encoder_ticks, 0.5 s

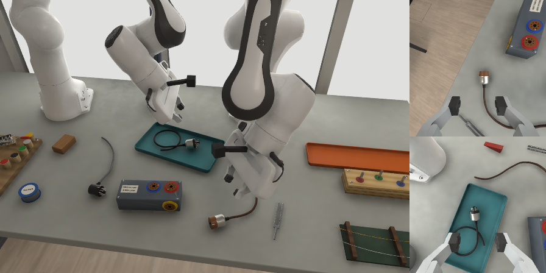R joints 135 19 -63 141 103 24 72, 256 112 156, 0 56 -83, 100 0 0, 50. L joints -18 6 27 147 89 23 34, 522 276 142, 35 -50 -80, -91 -37 -17, 50. Camera 1042 241 731, -76 -5 -65, -6 100 0
3583,2265,1331,3651,3215,2319,2869,50,1845,2116,2355,3717,3055,2315,2438,50

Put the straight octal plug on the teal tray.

3588,2256,1327,3654,3206,2312,2874,50,1845,2115,2355,3718,3055,2314,2438,50
